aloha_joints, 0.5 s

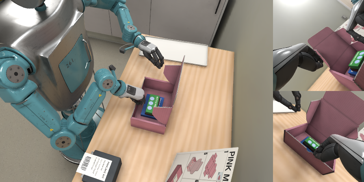R joints 29 12 -43 127 7 -98 46, 422 -33 90, 1 18 -98, 99 13 3, 0, tips 12 46 123, 22 48 125, 4 53 126. L joints 25 59 -48 133 -23 -34 74, 476 147 152, 64 -32 -70, -62 33 -71, 0, tips 15 -43 123, 21 -53 125, 4 -49 125. Torso joints 303. Base. Camera 568 -504 848, -17 56 -81, 96 29 0
[0.442, 1.034, -0.845, 2.321, -0.398, -0.589, 1.299, 0.00, 0.015, -0.043, 0.123, 0.021, -0.053, 0.125, 0.004, -0.049, 0.125, 0.511, 0.216, -0.751, 2.216, 0.119, -1.709, 0.802, 0.00, 0.012, 0.046, 0.123, 0.022, 0.048, 0.125, 0.004, 0.053, 0.126, 0.303, 0.000, 0.000, 0.000]

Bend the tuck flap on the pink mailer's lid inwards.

[0.606, 0.963, -0.928, 2.367, -0.004, -0.925, 1.244, 0.44, 0.015, -0.017, 0.125, 0.022, -0.076, 0.125, 0.004, -0.075, 0.125, 0.875, 0.214, -0.926, 2.186, 0.128, -1.859, 0.984, 0.30, 0.015, 0.024, 0.124, 0.021, 0.068, 0.126, 0.004, 0.069, 0.126, 0.303, 0.000, 0.000, 0.000]
